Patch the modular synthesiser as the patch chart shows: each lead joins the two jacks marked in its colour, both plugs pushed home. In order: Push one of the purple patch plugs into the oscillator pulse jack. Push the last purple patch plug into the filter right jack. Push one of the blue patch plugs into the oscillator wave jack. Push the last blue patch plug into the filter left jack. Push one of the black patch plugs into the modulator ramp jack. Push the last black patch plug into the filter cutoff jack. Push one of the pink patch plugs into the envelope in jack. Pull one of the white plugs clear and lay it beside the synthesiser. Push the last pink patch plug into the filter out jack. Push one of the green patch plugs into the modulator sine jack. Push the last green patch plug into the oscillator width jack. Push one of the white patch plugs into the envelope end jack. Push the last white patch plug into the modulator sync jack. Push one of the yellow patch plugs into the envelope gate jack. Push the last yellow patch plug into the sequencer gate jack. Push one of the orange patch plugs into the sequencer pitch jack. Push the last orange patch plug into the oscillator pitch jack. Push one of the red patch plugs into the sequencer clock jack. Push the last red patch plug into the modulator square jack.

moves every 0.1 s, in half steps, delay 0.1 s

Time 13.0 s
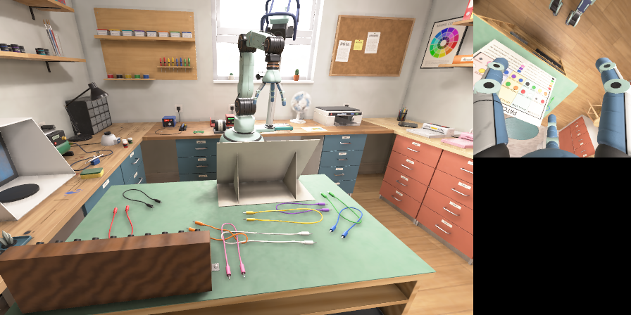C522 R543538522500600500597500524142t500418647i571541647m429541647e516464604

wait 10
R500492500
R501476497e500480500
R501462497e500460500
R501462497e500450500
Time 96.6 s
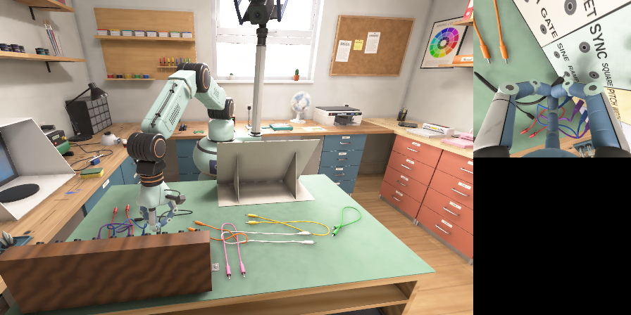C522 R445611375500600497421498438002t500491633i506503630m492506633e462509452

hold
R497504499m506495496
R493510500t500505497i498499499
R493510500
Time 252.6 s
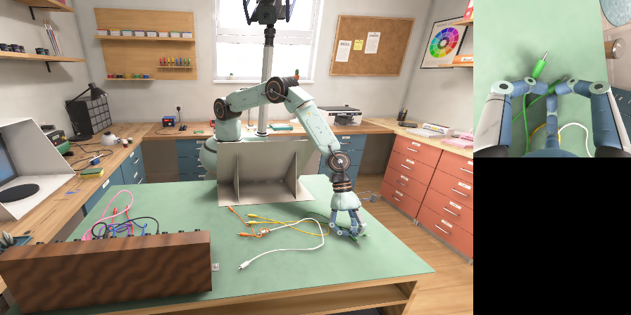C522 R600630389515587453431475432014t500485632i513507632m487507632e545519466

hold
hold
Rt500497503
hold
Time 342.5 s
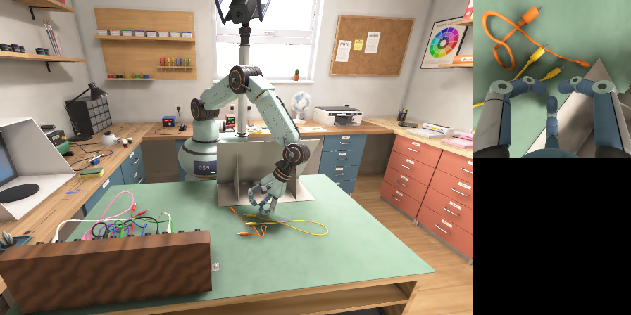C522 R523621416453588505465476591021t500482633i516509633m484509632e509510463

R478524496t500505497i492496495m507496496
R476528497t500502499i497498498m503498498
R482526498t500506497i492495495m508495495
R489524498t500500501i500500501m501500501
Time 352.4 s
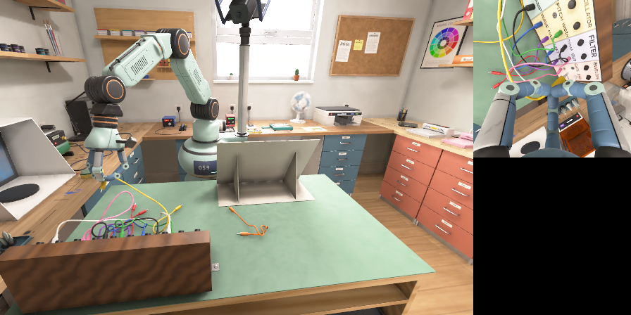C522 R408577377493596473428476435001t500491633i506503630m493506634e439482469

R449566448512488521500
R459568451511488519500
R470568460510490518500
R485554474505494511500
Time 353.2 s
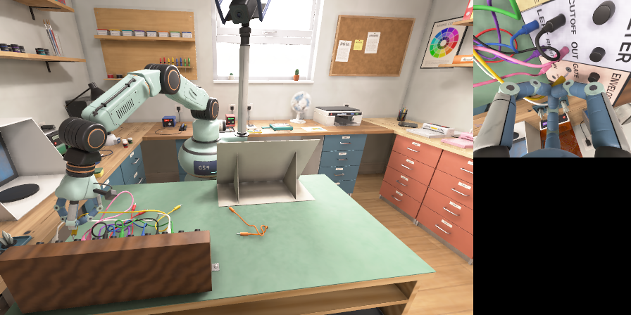C522 R395600362477596483441473424001t500491633i506504630m493506634e434510450

hold
hold
hold
hold
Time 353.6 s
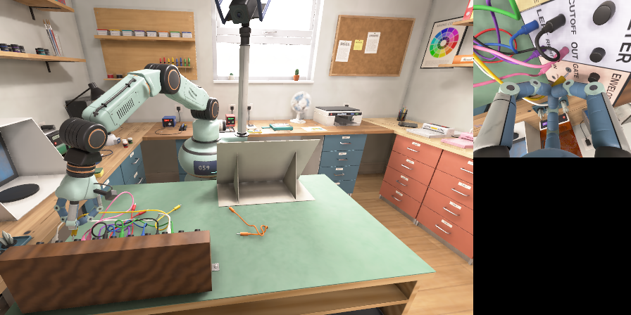C522 R395600362477596483441473424001t500491633i507503630m493506634e434510450

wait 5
R499508498502500499500
R499514496
R498514494
R500508493
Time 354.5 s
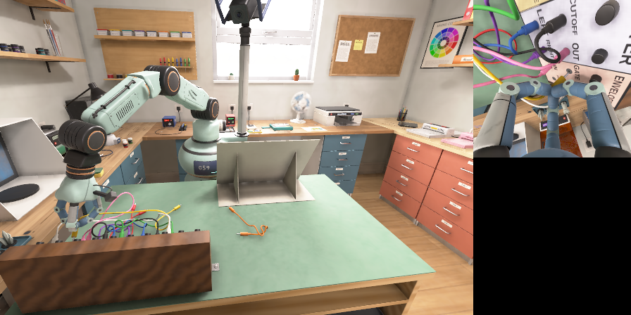C522 R395602362478596484441474424001t500491633i507503630m493506634e433512450

hold
R502502499
hold
hold
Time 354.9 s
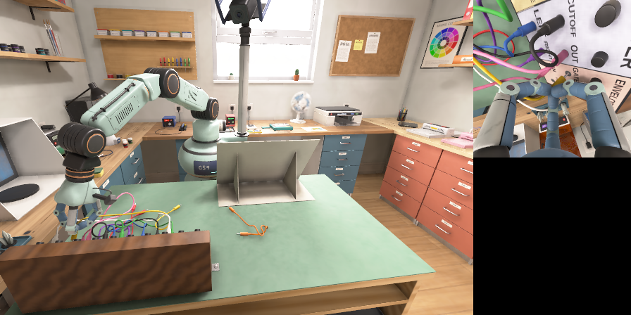C522 R395603361478596484441473424001t500491633i507503630m493506634e433514449

hold
R493506500
R487510499i498499499
R486510497
R491506497
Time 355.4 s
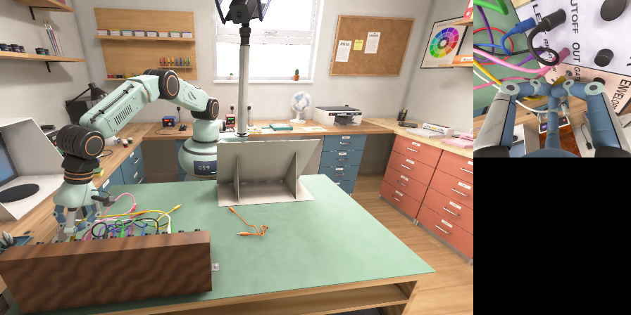C522 R393604361478596484441473424001t500491633i506504630m493506634e433515449

R494506499m507494494
R497504499
R498504497
R499502496
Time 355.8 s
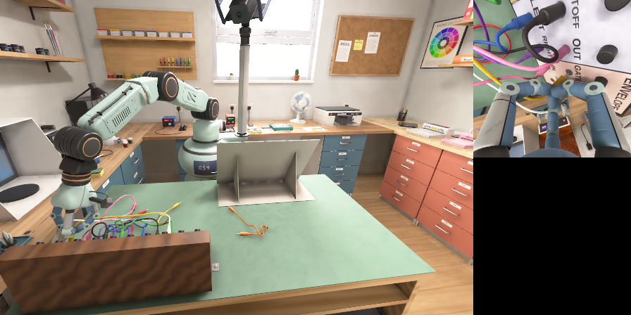C522 R392605360478596484441473424001t500491633i506503630m493506634e432516448

R505498494t500506496i497499499
R511494492i497498498m508493493
R514494488i497499499m507494494
R515494487i497498498m508493493
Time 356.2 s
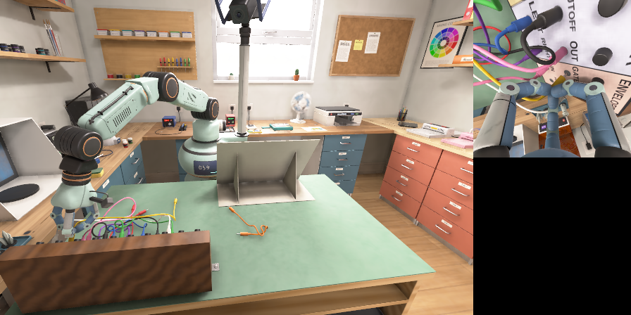C522 R393604360478596484441473424001t500491633i506503630m493506634e432517448

R511500488t500507495i496498497m509493492
R506504488
hold
R504504495
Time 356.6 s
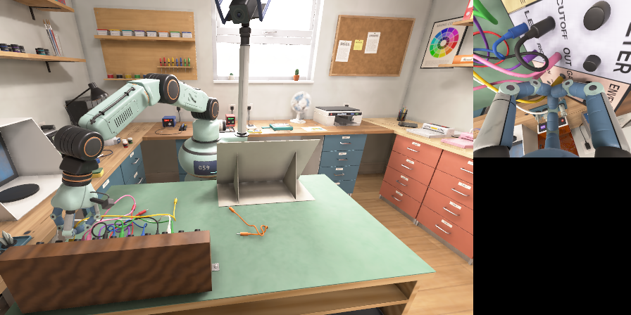C522 R395604358478596484441473424001t500491633i506503630m492506634e433518447

hold
R502504496
Rt500509494i494497496m512492491
R503506493t500514489i487493489m519488483
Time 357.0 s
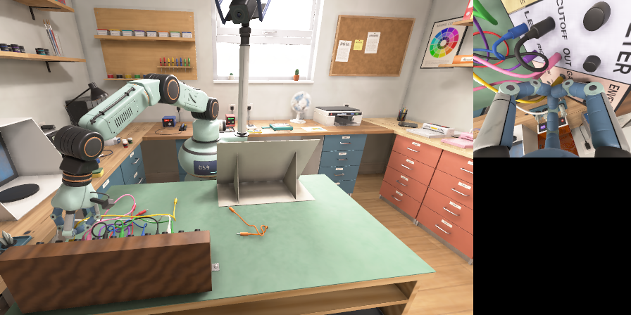C522 R395604358478596484441473424001t500491633i506503630m492506634e433518447

R503508493t500520483i481489481m525484473
R502510489
R503512486
R505514487
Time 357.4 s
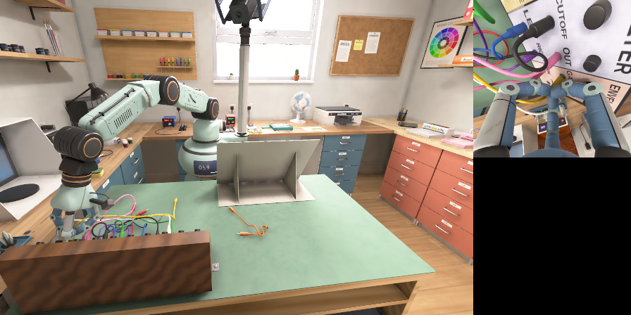C522 R394604358478596484441473424000t500491633i505503630m492506634e433520447

hold
hold
hold
R502510492
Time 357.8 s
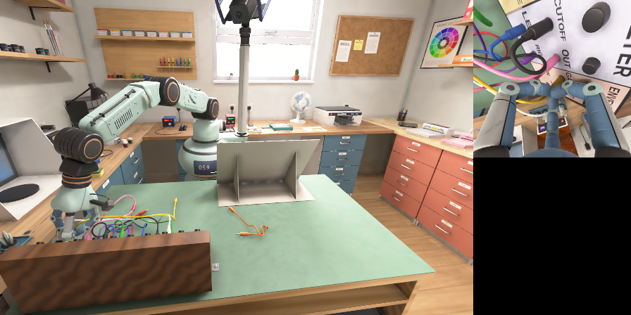C522 R395605357478596484441473424000t500491633i505503630m492506634e433521446

R501510494
hold
hold
R502506499t500518485i484491484m523485476
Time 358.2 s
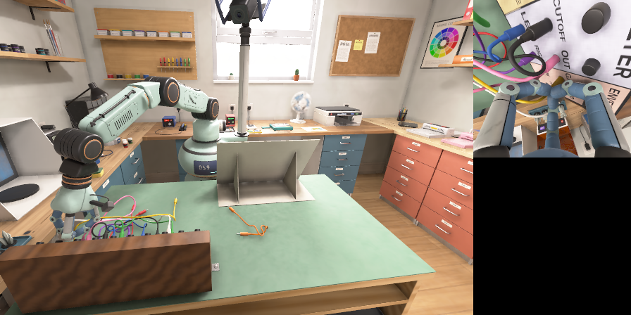C522 R395605357477596484441473424000t500491633i505503630m492506634e433521446

R499502503t500509492i492495493m513491487
R499502503t500493499i507504501m496500497
Rt500488501i512507503m490504499
Rt500487501i513508503m489504499
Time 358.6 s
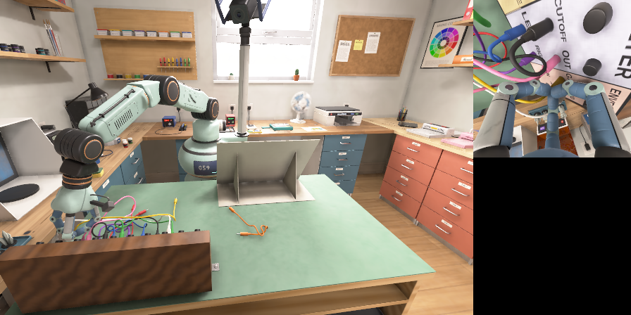C522 R395606357478596484441473424004t500489632i507504629m492506632e433519447

Rt500493500i510506503m491504501
Rt500499499m497502500
Ri501500501
Rm501500500
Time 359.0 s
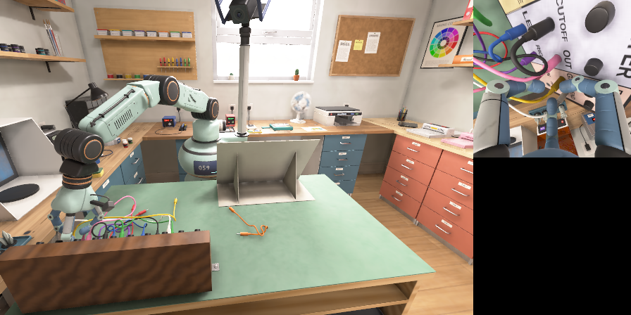C522 R395605357478596484441473424026t500480632i518510633m482511632e433519447

Ri499499500
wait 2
R506478501500498500500
R512454504500492500500
R515430511504470502500
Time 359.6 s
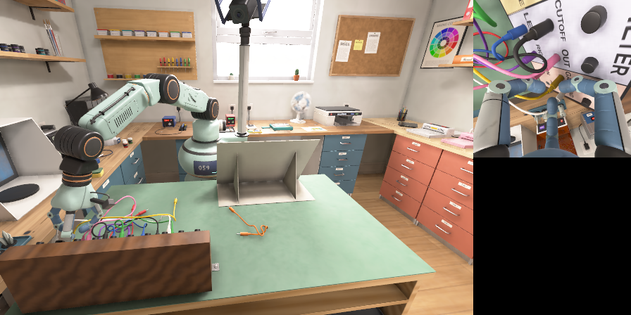C522 R395602357478596483442473423024t500480632i518510633m483510632e433518447

R516418520509446503500
R529422538516434499500
R544436557522428497500i499500500
R556458570523426494500t500504498i494497497m505497497
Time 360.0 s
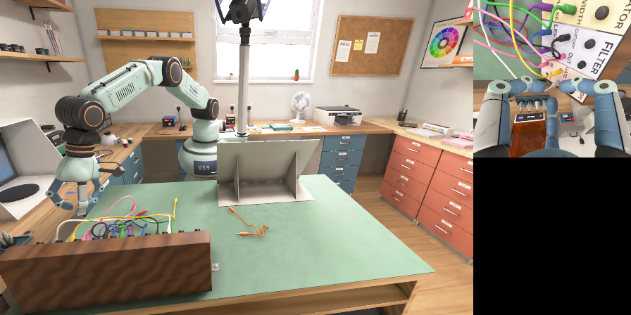C522 R401586364484597484478480404024t500480632i518510633m483510632e435504453

R562476576525424490500t500501500i499500500m500499500
R564496578525424487500t500505497i493496495m507496496
R565510579526422485500t500499501i501500501m499501501
R562522579523424481500t500503499i495497498m505497498
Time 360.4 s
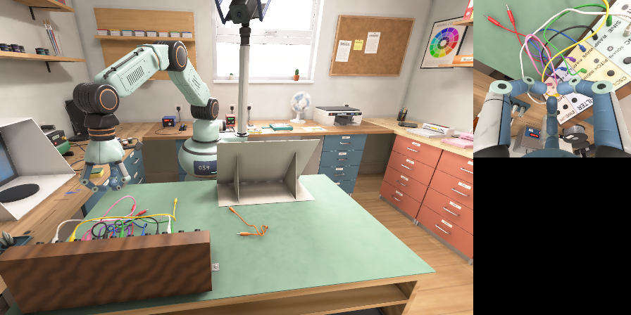C522 R415582381497600495534496406015t500483631i513507630m487508630e439491461

R558530577523424477500t500498502i503502503m497501503
R554542574521424471500
R551554574519426467500m497502502
R543562570515430465500
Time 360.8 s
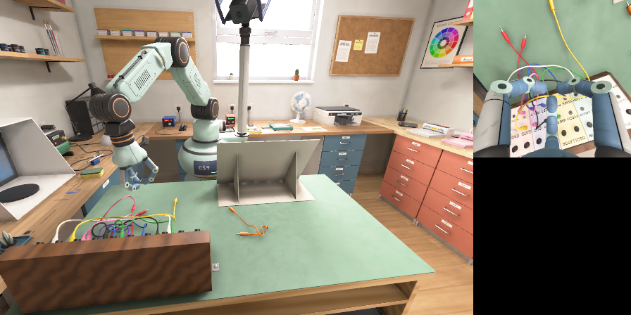C522 R427589398513598513579498439018t500482632i514508632m485508632e441488463

R540570565514432461500
R534576559514444464500
R532582556514458468500
R529582548516476477500
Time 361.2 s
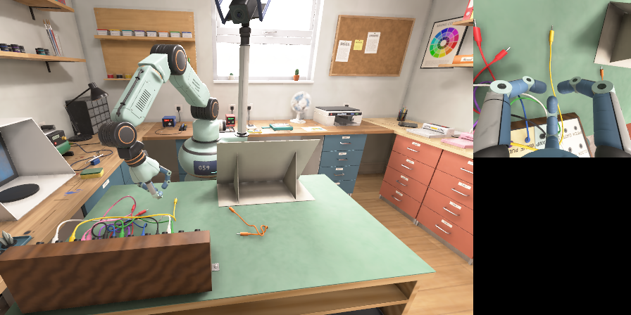C522 R436605412528590533595478479020t500482633i515509633m485509632e439494458

R525578539516490489500
R517562527514496495500
R510542515508498497500
R505522507
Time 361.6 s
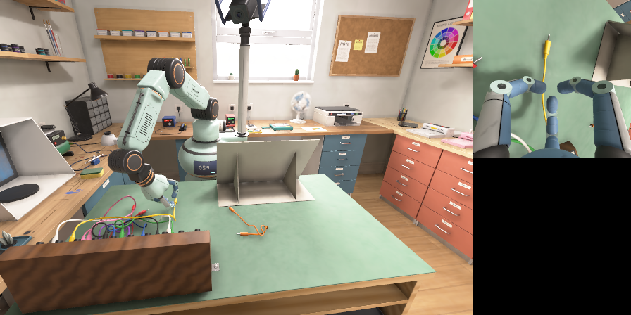C522 R441619420532583545595472484020t500482633i515509633m485509632e438505452

hold
hold
hold
R500498510501488502500
R500496522499472503500
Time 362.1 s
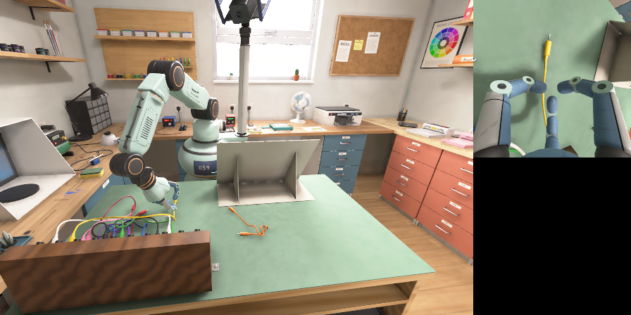C522 R441621421532583545595472484020t500482633i515509633m485509632e438507451

R502496528497450502500
R502498528497432502500
R504500527499426503500
R503502525501430502500
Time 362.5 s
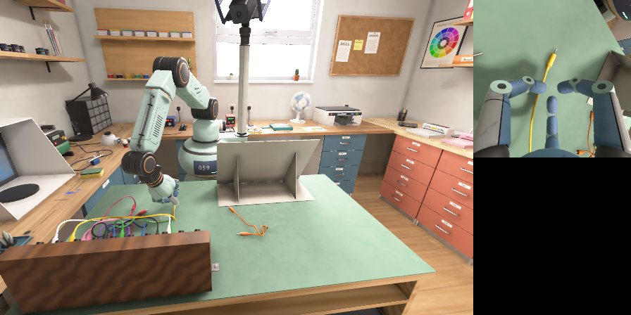C522 R441621426514584552595473518020t500482633i515509633m485509632e444504451

R500502524503450501500
R500504522504468499500
R500502514
hold
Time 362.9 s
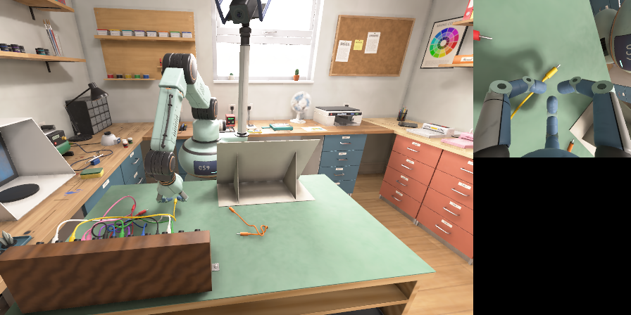C522 R440621431493583555580472553020t500482633i515509633m485509632e451502451

R500500500500500500500
hold
R498502501
R494512509500498500500
R490524517500496500500
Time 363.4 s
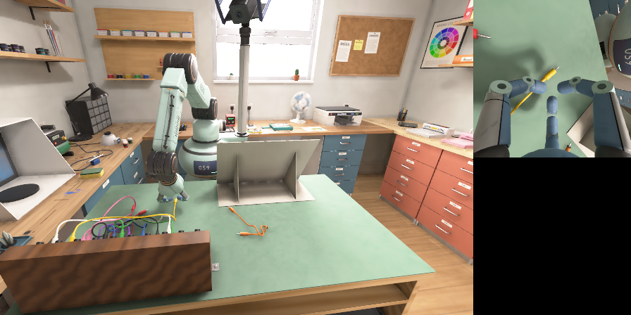C522 R440622432492583555579472554020t500482633i515509633m485509632e451502451

R490528517500496500500
R494524512500496500500
R496522508
R498520504
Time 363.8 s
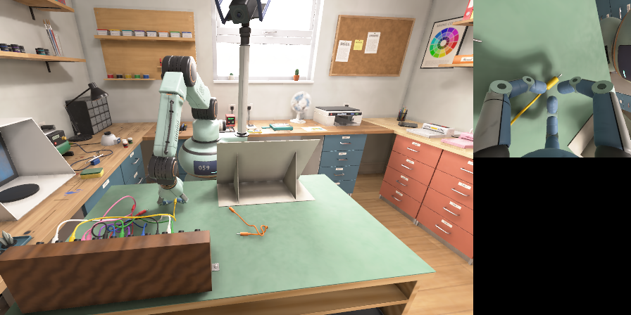C522 R438627435490583555578472556020t500482633i515509633m485509632e450504450

R500520500
R500518500
R500512500
hold
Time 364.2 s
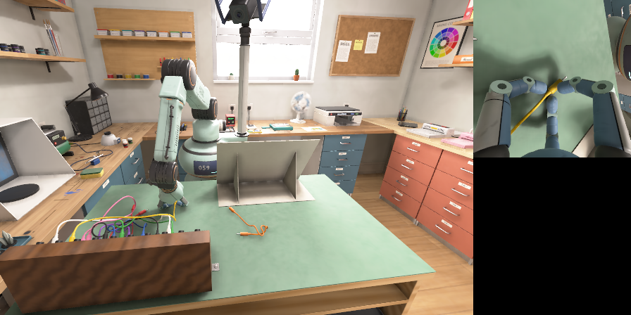C522 R438631436490583555578472556019t500483632i515509633m485509632e450507449

Rt500499501
hold
Rt500504501i496497500m504497500
hold
Rt500504501i496497500
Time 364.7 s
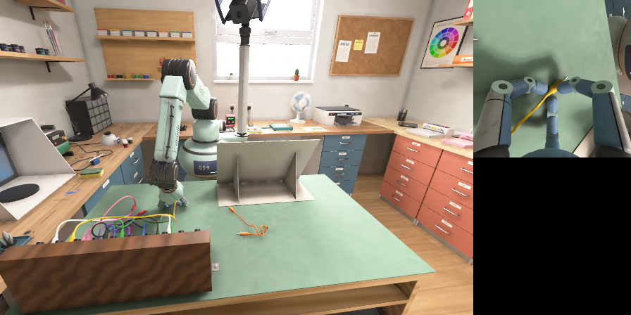C522 R438631435490583554578473557016t500484632i514508633m486508632e450506449

Rt500504500i495497499m504497500
Rt500504500i499500500m504498500
Rt500504500m500501500
Rt500500499i498500499m501499499
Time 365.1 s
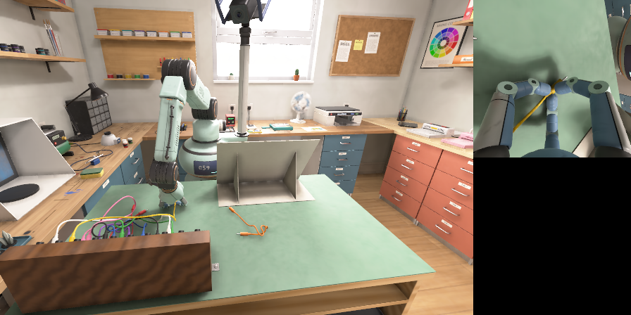C522 R438631435490583555578472556009t500489633i513506633m489506633e450507449

Rt500501498i495498497m504497497
R501504502t500502498i494496496m505496496
hold
Ri497498499
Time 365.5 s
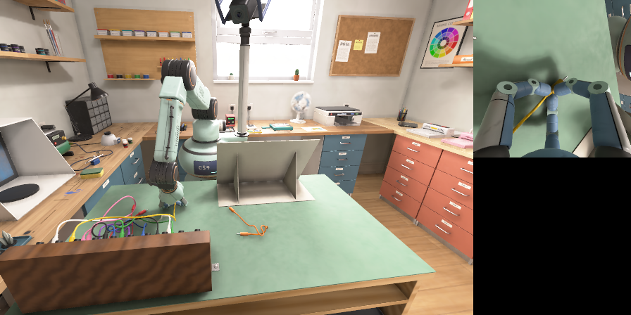C522 R438631435490583555578472556007t500489632i510505631m490506633e450507449

Ri499499501
hold
hold
R500488500498500501500
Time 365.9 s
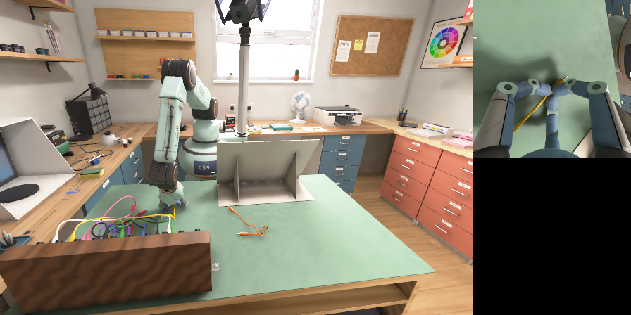C522 R438631435490583555578472556006t500489632i510505630m490506632e450507449

R500470500495502503500
R504450499489520512500t500504498i498500500m504496497
R509438496484540523500t500503499i497499499m504497498
R513428491482556530500i497499498
